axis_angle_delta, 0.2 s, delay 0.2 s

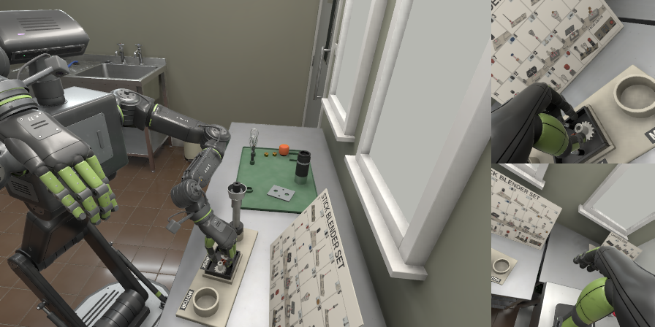R 392 -245 443, 0 0 -100, 100 0 0, 96, tips 15 -12 123, 21 106 124, 4 106 125, -13 107 122, -28 104 102. L 495 23 63, 1 -3 -100, -100 -5 -1, 12, tips 15 -28 125, 15 -66 126, 6 -43 74, -10 -39 65, -22 -40 59. Base. Camera 757 -478 721, -32 80 -51, 92 39 3

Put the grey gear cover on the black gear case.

right position: 0.0 0.0 0.0
left position: 0.0 0.0 2.0; gripper: 1.1; thumb: 0.0 0.0 0.0; index: 0.0 0.0 0.0; middle: 0.0 0.0 0.0; ring: 0.0 -0.1 0.0; little: 0.0 0.1 0.1
base: 0.0 0.0 0.0
